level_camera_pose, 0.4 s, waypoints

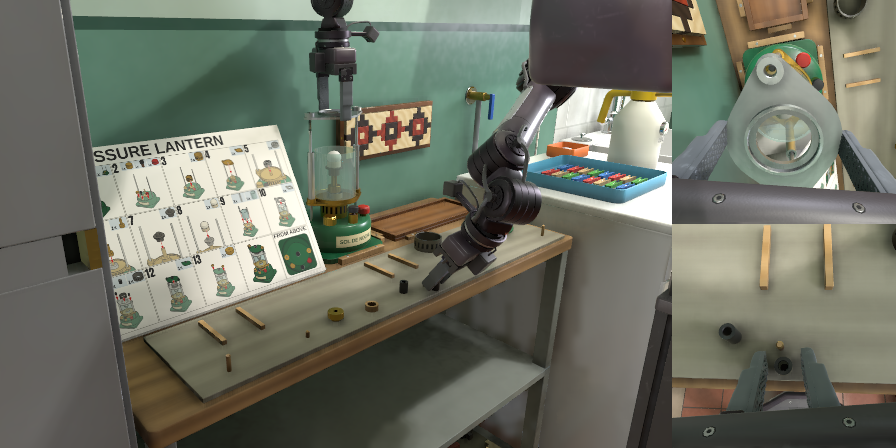R 176 405 860, -42 81 40, 69 0 72, 29. L -3 144 1091, 2 100 1, 42 0 -91, 95. Base. Camera 433, 0 33 94, 100 0 0
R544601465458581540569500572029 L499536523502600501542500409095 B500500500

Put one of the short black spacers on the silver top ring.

R544601465458581540569500572011 L499546523502600501542500409091
